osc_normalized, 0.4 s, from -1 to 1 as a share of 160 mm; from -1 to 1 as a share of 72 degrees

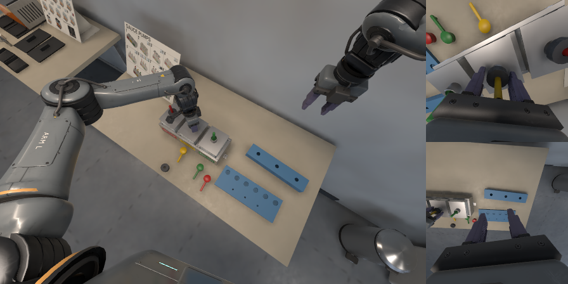R 570 -180 459, 1 0 -100, -2 -100 0, 46. L 527 230 166, 0 0 -100, 77 64 0, 51. Base. Head 19 69. Camera 213 18 868, 34 12 -93, 32 -95 0

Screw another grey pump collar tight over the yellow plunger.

[0.000, 0.000, 0.000, 0.000, 0.000, 0.000, 0.03, 0.000, 0.000, 0.000, 0.000, -0.001, 0.005, 0.22, 0.000, 0.000, 0.000, 0.000, 0.000]
